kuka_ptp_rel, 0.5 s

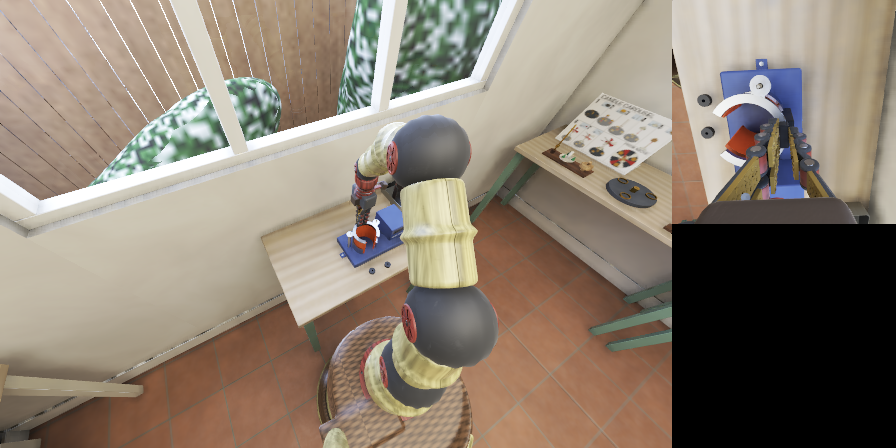R joints 17 9 39 89 0 41 -113, 558 -156 149, 2 -1 -100, 99 11 2, 11. Torso joints 257. Camera 46 162 920, 55 -23 -80, -38 -93 0

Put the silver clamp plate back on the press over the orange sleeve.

PTP_REL {A1 -0.09, A2 0.48, A3 0.16, A4 -0.20, A5 -0.22, A6 -0.31, A7 0.24}
GRIP(0.1)
